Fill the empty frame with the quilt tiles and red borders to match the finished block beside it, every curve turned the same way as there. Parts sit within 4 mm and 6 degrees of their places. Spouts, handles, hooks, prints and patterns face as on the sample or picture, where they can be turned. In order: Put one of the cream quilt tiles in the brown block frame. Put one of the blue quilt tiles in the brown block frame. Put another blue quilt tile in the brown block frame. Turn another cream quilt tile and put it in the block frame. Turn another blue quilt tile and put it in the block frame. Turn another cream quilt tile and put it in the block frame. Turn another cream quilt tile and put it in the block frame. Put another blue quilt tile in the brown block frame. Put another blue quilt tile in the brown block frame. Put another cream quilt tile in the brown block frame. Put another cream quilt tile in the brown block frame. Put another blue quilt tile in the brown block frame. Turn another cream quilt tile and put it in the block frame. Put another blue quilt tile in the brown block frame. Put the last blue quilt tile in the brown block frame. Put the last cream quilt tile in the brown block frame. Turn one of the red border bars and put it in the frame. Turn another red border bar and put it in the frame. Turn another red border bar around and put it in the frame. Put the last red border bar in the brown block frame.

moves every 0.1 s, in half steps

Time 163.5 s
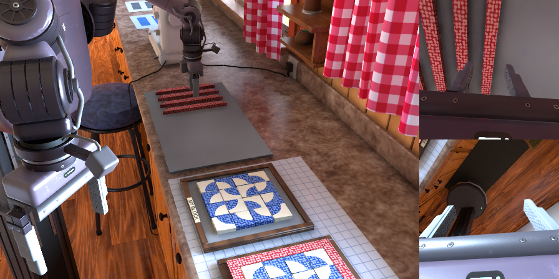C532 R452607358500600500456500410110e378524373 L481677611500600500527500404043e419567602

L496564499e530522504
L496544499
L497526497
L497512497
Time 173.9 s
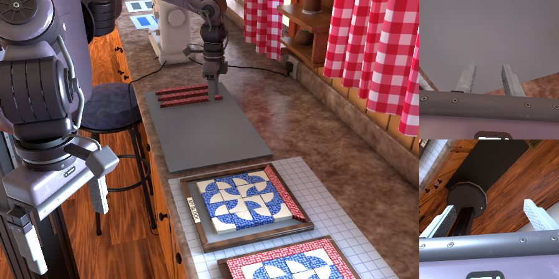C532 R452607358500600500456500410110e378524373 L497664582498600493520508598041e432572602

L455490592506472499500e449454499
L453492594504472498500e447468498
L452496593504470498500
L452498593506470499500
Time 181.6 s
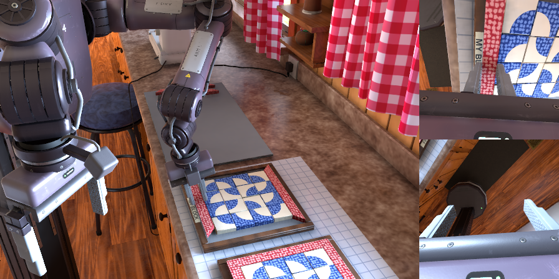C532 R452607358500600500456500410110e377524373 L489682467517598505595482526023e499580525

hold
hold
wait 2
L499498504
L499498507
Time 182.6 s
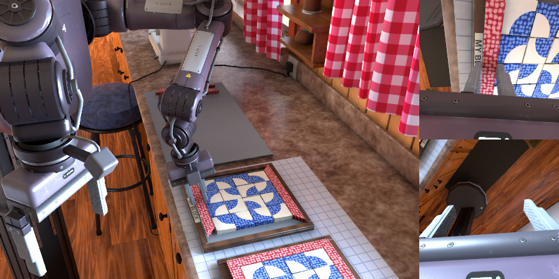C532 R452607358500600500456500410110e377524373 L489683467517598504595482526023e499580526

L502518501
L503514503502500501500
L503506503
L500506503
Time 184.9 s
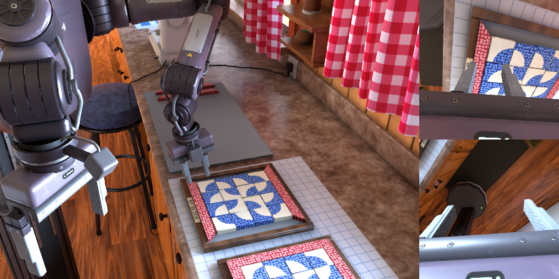C532 R452607358500600500456500410110e377524373 L488675485515599507590484541041e497573543

L487486609499472504500
L489488608499472502500
L489488608499472502500
L487488606499472502500
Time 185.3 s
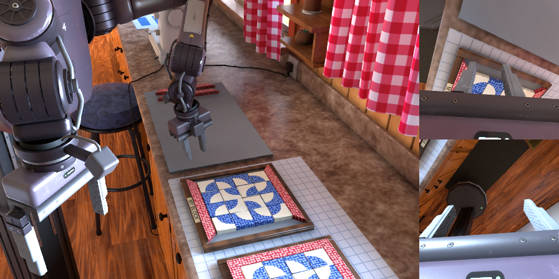C532 R452607358500600500456500410110e377524373 L486672509511599508579487560041e486573570

L487486606499472502500
L486486608500472503500
L486488605497472503500
L487488603497472503500
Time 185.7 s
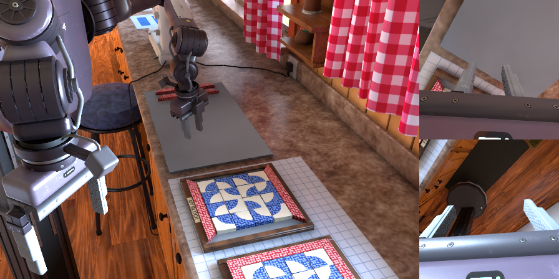C532 R452607358500600500456500410110e378524373 L483669532507599508565489576041e460579594

L486486605499472502500e369510555
L486486605499472502500e381486534
L487488606499472502500e394468521
Re506500499 L490488603499472502500e409454510
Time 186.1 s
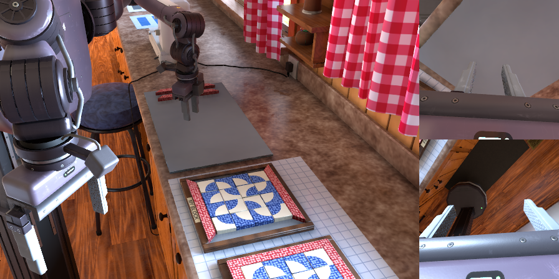C532 R452607358500600500456500410110e378524373 L481667555504600507547492588041e431577603

L487488606499472502500e425442500
L488488605497472500500e438440493
L488488605498472499500e445456491
L488490605498472499500e450478492
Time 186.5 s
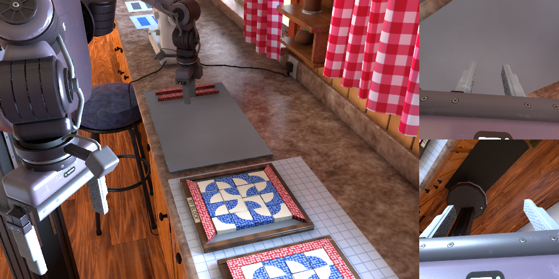C532 R452607358500600500456500410110e378524373 L479664579502600506527494596041e415566602

L487492603497472500500e465488492
L487494603497472500500e474492494
L487494603497474500500e483496496
L488496602497474500500e493500499
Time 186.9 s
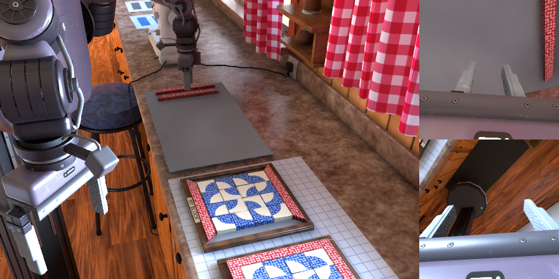C532 R452607358500600500456500410110e378524373 L477663602500600503507497600041e409564600

L487498603497472500500e502502501
L488500602498472499500e513504503
L488498599498472499500e517504504
L489498592498474499500e525506505
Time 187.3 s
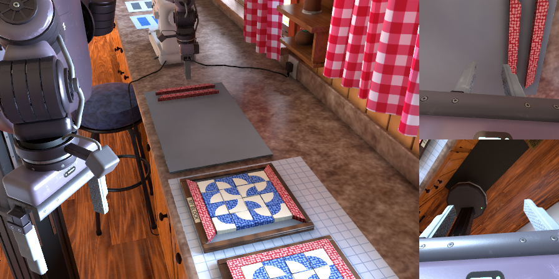C532 R452607358500600500456500410110e378524373 L474663625500600501485499599041e410564601

L490498578500480500500e525506505
L492498553500486500500
L494498532500492500500
L496498515500496500500
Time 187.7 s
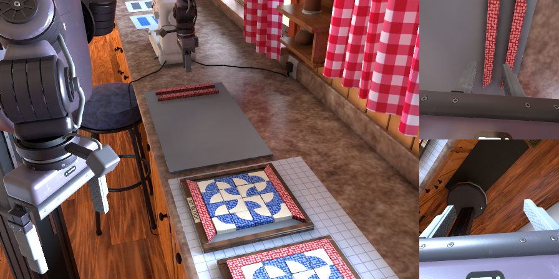C532 R452607358500600500456500410110e378524373 L473663638500600500474500597041e415565602

hold
hold
hold
hold
hold
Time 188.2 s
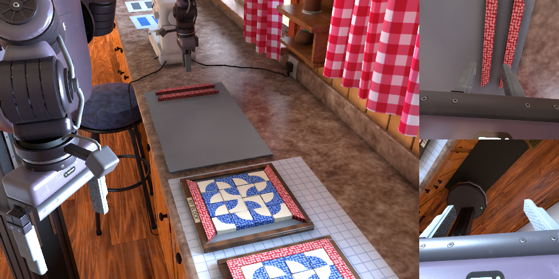C532 R452607358500600500456500410110e378524373 L473663638500600500473500596041e415565602

L497498497
L497498495
hold
hold
hold
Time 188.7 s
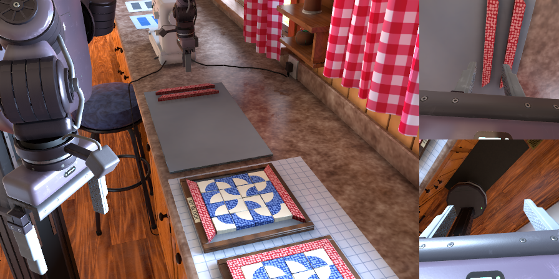C532 R452607358500600500456500410110e378524373 L473663638500600500473500596041e415565602

L497520500
L498546499
L498568499
L498582499
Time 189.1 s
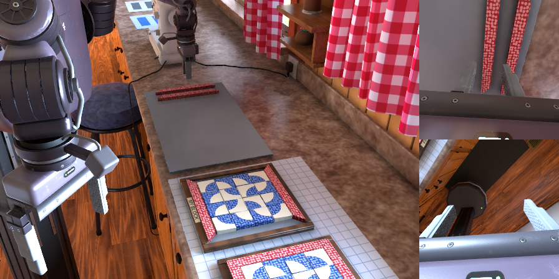C532 R452607358500600500456500410110e378524373 L473672638500600500474500596041e418569602

L498578499
L498564499
L497544497
L496526499
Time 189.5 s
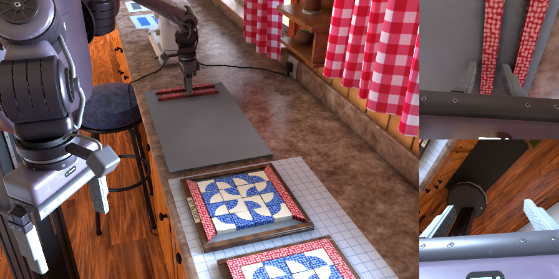C532 R452607358500600500456500410110e378524373 L473687638500600500474500596041e423574603

L496510499
hold
L498498499
hold
L498498499500500500477
hold
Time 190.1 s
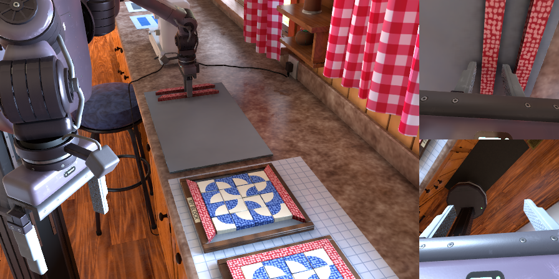C532 R452607358500600500456500410110e378524373 L473689638500600500474500596041e424575603

hold
hold
hold
hold
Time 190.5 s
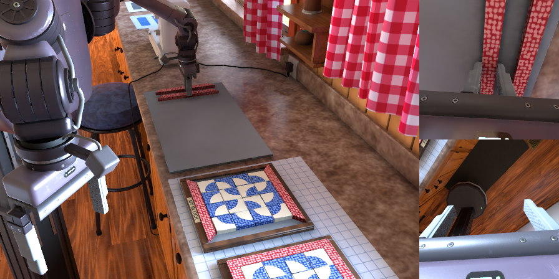C532 R452607358500600500456500410110e378524373 L473689638500600500474500596023e424575603

hold
hold
L497496500501500498494
L498488499
L498478496500502500500
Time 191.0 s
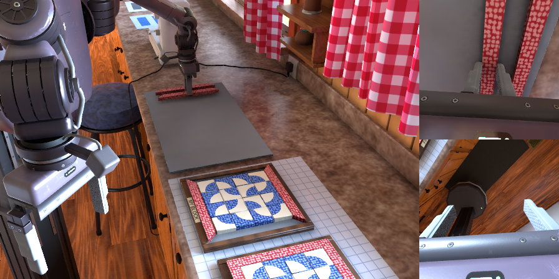C532 R452607358500600500456500410110e378524373 L474687638500600500474500596023e423574603

L499468489500508500500
L502460478500514500500e477486499
L505464465502522501500
L510472454502530501500
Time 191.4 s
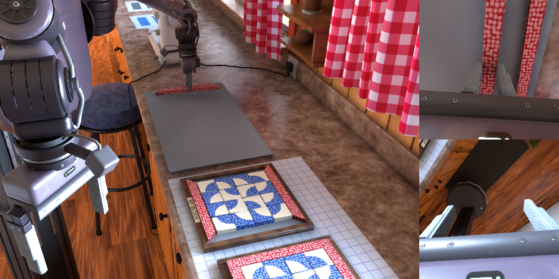C532 R452607358500600500456500410110e378524373 L475680632500600501487499599023e419571603

L511484446503536500500
L512494445503538500500
L513498443501538498500
L513500443500538500500
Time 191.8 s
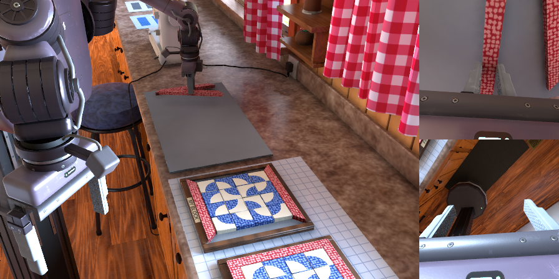C532 R452607358500600500456500410110e378524373 L478679620501600503516497599023e418568602

L513498443501538498500
L513498443503538500500
L513498443503538500500
L513498443501538498500
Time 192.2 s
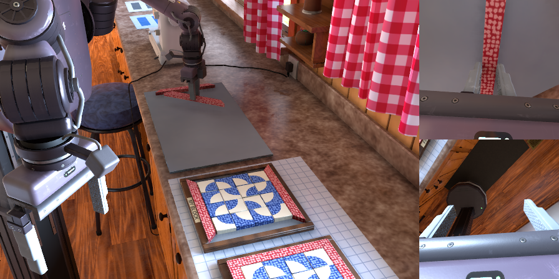C532 R452607358500600500456500410110e378524373 L482679608502600504544495590023e419566602

L513498443501538498500e510504500
L513498443501538498500
L513498443501538498500
L513498443501538498500
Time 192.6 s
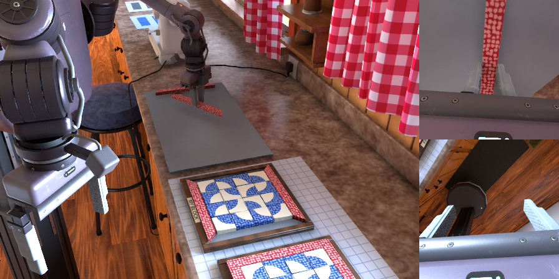C532 R452607358500600500456500410110e378524373 L485679595504600504568494573023e422566602

L515500442503538497500
L515498442503538497500
L513498443501538498500
L513498443501538498500
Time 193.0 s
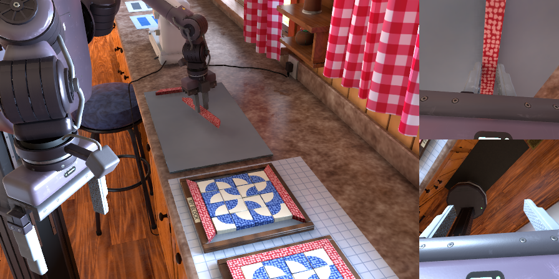C532 R452607358500600500456500410110e378524373 L489679583507600504586492550023e427566602

L513498443500538497500e527512499
L513498443500536497500e527514499
L512498442500538497500e527514499
L513498443501538498500
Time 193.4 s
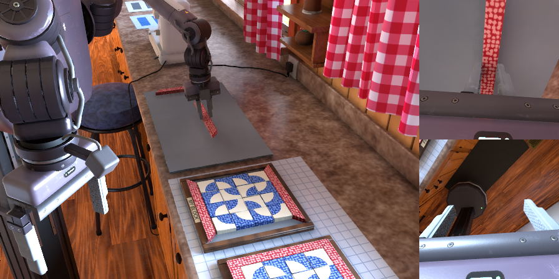C532 R452607358500600500456500410110e378524373 L492679570509600502597490523023e432568602

L513498443501538498500
L515498442500538497500
L515498442500538497500
L512498442500538497500
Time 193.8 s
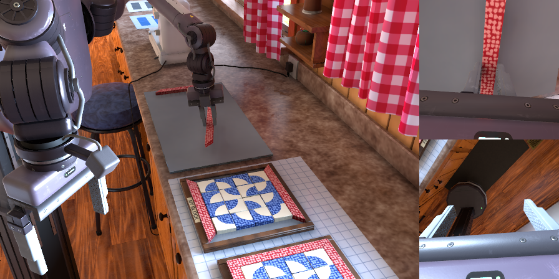C532 R452607358500600500456500410110e378524373 L496679557511599500599489494023e440571601

L512498442500538497500
L513498443500538497500
L513498443500538497500
L515498442498536496500
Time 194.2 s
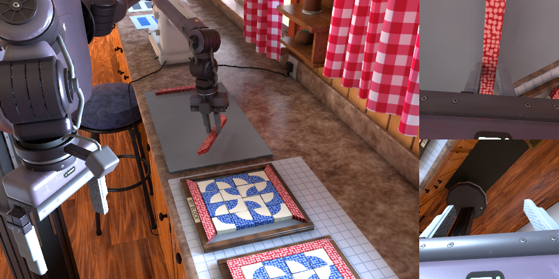C532 R452607358500600500456500410110e378524373 L499679544513599496593487465023e448574599

L513498441497538497500
L512498442498538499500
L513498443500538497500
L513498443500538497500
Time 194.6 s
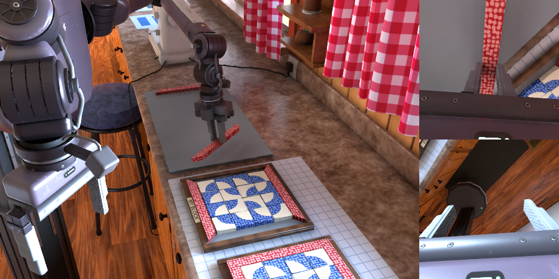C532 R452607358500600500456500410110e378524373 L502679531512599491578485440023e457577595

L512498442498538499500
L512498442497538497500
L512498442497536497500
L512498442498536499500
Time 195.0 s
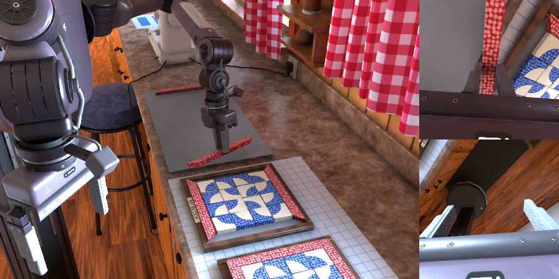C532 R452607358500600500456500410110e378524373 L505679519510599486558483420023e466581590

L512500442498538499500
L512502442498538499500e546510463
L511504449498534499500e541510464
L510504456498528499500e534514466
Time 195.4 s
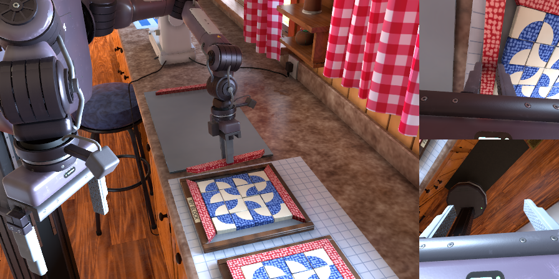C532 R452607358500600500456500410110e378524373 L509680506506598483534482408023e475584583

L503508471498520499500e523510475
L500508484498512499500
L498508493498506499500
L498506499
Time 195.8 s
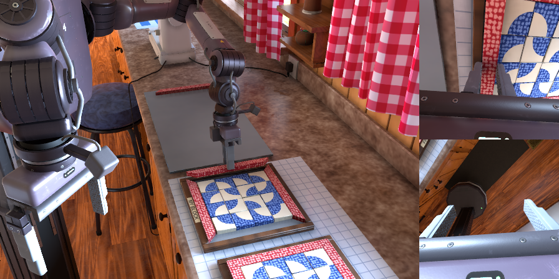C532 R452607358500600500456500410110e377524373 L509682503505598482526481405023e478586579

L497504500
L497504500
hold
hold
hold
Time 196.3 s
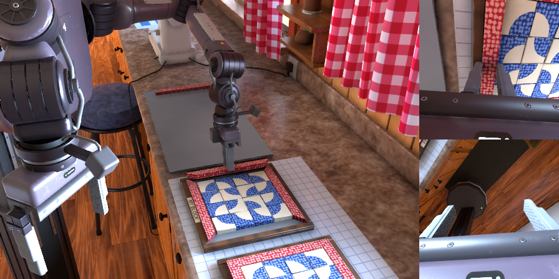C532 R452607358500600500456500410110e378524373 L509683503505598482526481405023e478586579

L497508500
L497518500
L498514499
L500506497
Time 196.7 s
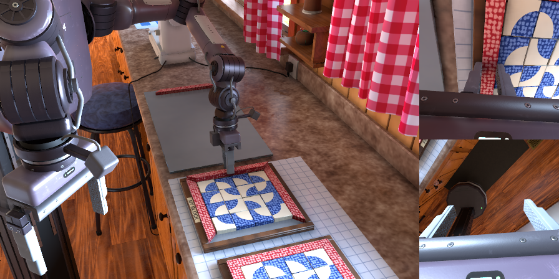C532 R452607358500600500456500410110e378524373 L509685503505598482526481405023e478587578

L498506499
L497508500
L497506500
L497504500
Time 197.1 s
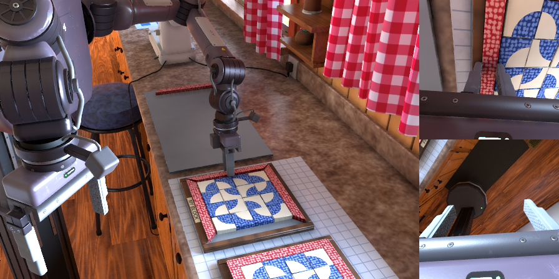C532 R452607358500600500456500410110e378524373 L509687502505598482526481405023e479588578

hold
hold
L497500500502500501518
hold
hold
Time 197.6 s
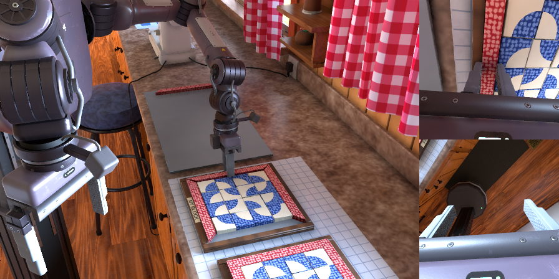C532 R452607358500600500456500410110e378524373 L509687502505598482526482405023e479588577

hold
hold
hold
L499492504
